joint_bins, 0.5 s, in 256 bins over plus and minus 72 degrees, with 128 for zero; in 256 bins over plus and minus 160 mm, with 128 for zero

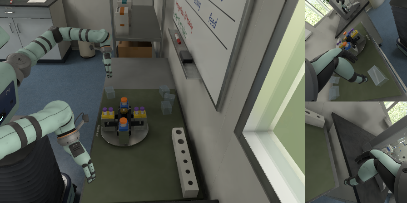R joints 126 82 -104 119 -140 113 -103, 514 -306 200, 0 0 -100, 58 -81 0, 60, tips 12 3 105, 17 75 105, 3 75 105. L joints 77 95 -59 91 157 -84 -37, 514 362 178, 0 0 -100, -30 95 0, 55, tips 13 -6 105, 17 -74 106, 3 -74 106. Torso joints 156. Base. Camera 677 -721 801, 8 79 -61, 100 -7 4

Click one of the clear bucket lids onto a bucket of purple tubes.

128 128 128 128 128 128 128 188 128 128 128 128 128 128 128 128 128 111 123 127 130 118 148 112 250 128 132 128 128 123 128 128 124 128 128 128 128 128
